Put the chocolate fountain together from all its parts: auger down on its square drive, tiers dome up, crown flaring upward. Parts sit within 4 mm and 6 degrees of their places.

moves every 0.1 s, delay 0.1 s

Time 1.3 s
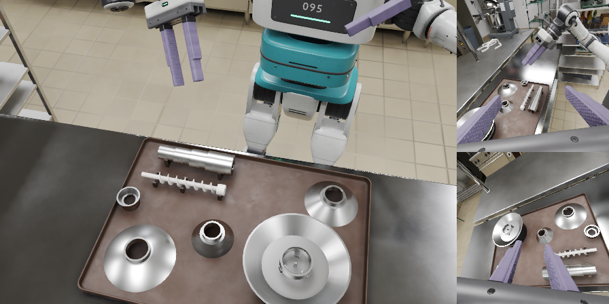C552 R477657414518571432425555538046e425656503 L552625436414549484482501598128e649647415

R495526493512512490500
R495526493512511490500
R495526494512511491500
R496526494512511491500
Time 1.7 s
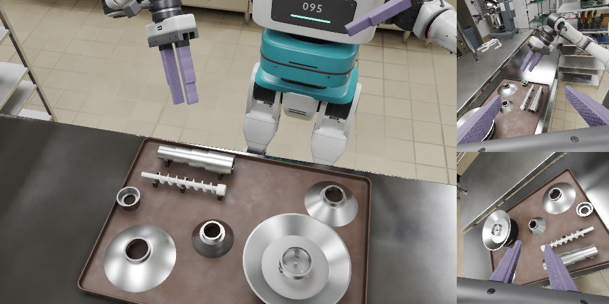C552 R475669412518580443442555560046e426659499 L552625436414549484482501598128e649647415

R496526494512511491500
R496527494512511490500
R497526494512511490500
R497525495512511491500
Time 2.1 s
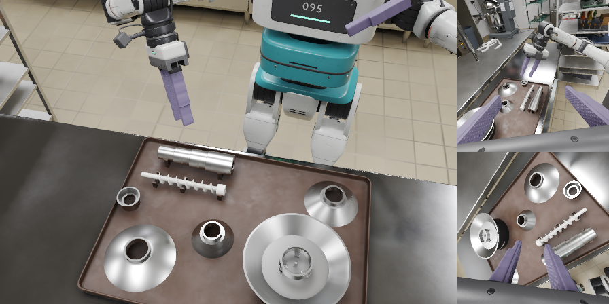C552 R473681409522587456462550578046e428662495 L552625436414549484482501598128e649647415

R497525495512511491500
R497525494512511490500
R497526494512511490500
R498526495512511491500
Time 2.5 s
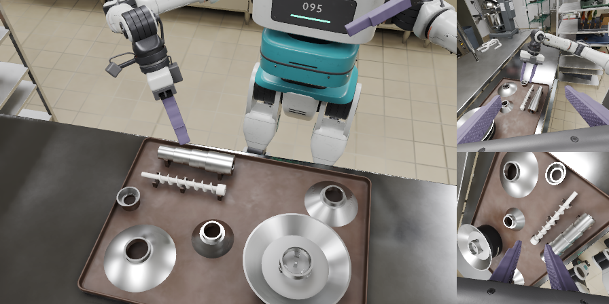C552 R472692406529590468483538591046e430665491 L552625436414549484482501598128e649647415

R499525495512511491500
R499525495512511491500
R498525495512512491500
R499525496512512491500
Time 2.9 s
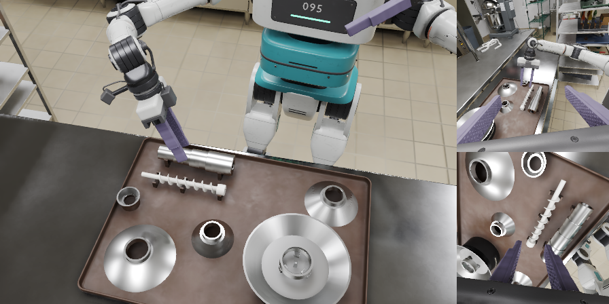C552 R471703404538590480504520598046e432669487 L552625436414549484482501598128e649647415

R500526495511511491500
R502527495511511490500
R504526496509509492500
R505523496505505496500
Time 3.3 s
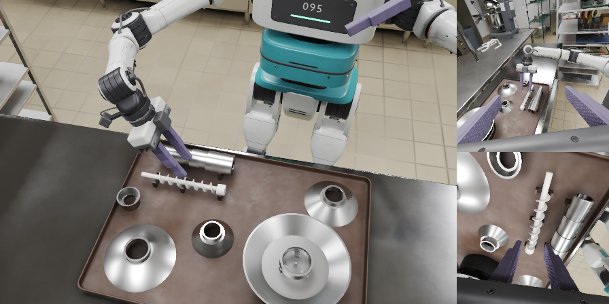C552 R472715402548587488521502598046e435674483 L552625436414549484482501598128e649647415

R505516498502502499500
R502507499
R500501500500500500500
hold
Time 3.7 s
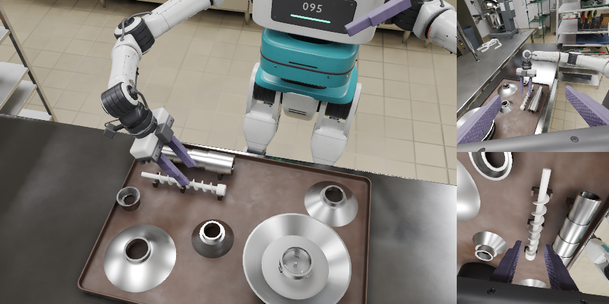C552 R474719402549587489523500597046e436676483 L552625436414549484482501598128e649648415

hold
R504506499
R510516498
R513523498
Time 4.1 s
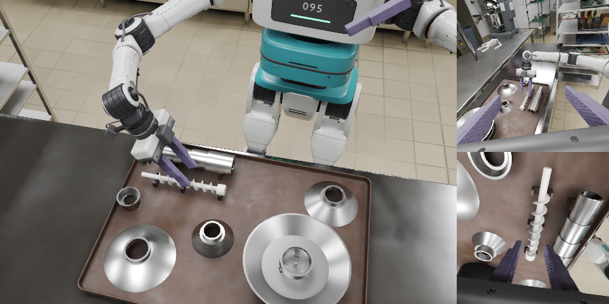C552 R476722401549587489523500597046e437677483 L552625436414549484482501598128e649648415

R513523498
R511519498
R508515498
R505509498
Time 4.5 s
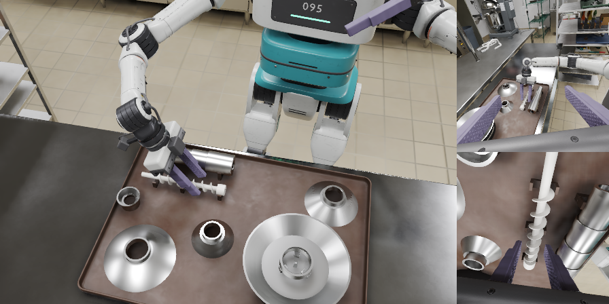C552 R480731400549587489523500597046e439681482 L552625436414549484482501598128e649648415

hold
hold
R500500500500500500463
hold
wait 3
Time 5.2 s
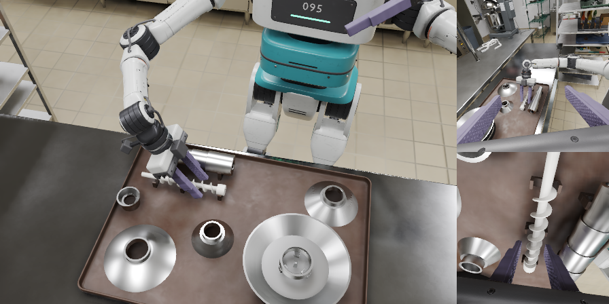C552 R481732400549587489523500597038e439681482 L552625436414549484482501598128e649648415

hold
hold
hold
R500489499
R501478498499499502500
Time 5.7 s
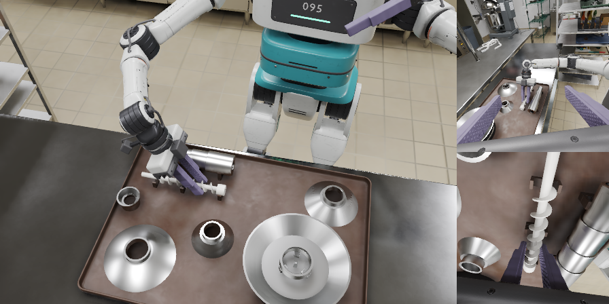C552 R481731400549587489523500597027e439681482 L552625436414549484482501598128e649648415

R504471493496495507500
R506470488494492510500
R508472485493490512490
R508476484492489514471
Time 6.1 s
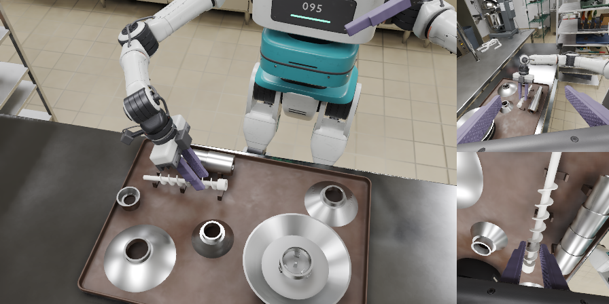C552 R483719396540591486514509599029e440674476 L552625436414549484482501598128e649648415

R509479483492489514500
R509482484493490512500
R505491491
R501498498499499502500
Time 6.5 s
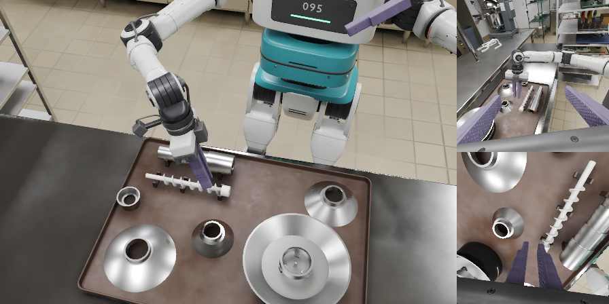C552 R487710389525595481496520598019e445668469 L552625436414549484482501598128e649647415

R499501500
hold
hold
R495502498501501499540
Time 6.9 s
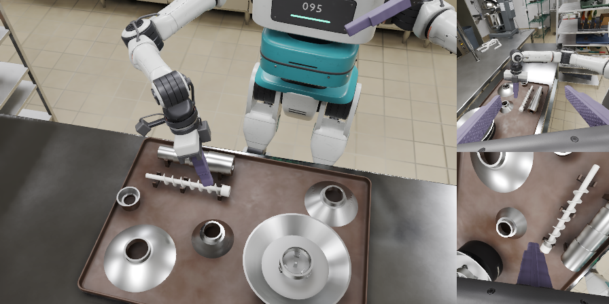C552 R486710389524595481496520598000e445668469 L552625436414549484482501598128e649648415

R490504497502502497540
R485506501504505493540
R481507508505508490540
R482508515506509489538
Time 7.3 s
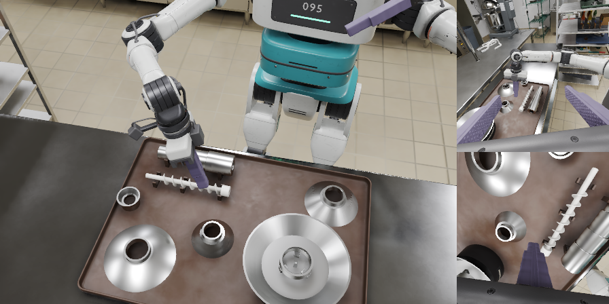C552 R481712389530594484503516599018e443669471 L552625436414549484482501598128e649648415

R486508519507509488500
R490508521507509488500
R494509520506509490500
R500510514504506493500
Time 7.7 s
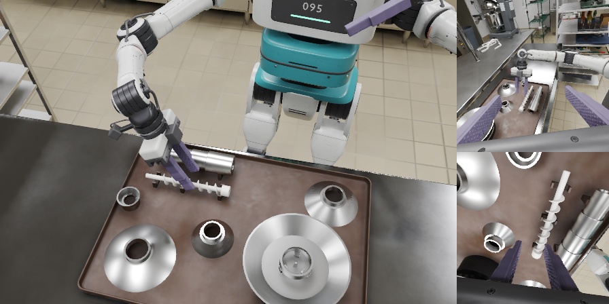C552 R476716398544589488518505598046e438674480 L552625436414549484482501598128e649648415

R503509508502503495500
R503505503
hold
R501500500501500500500
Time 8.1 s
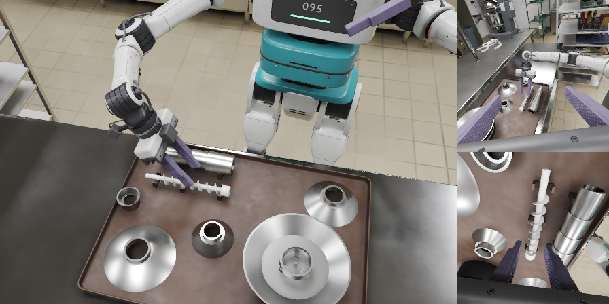C552 R476719401549586488523501597046e437676482 L552625436414549484482501598128e649648415

hold
hold
R505511498
R511521497
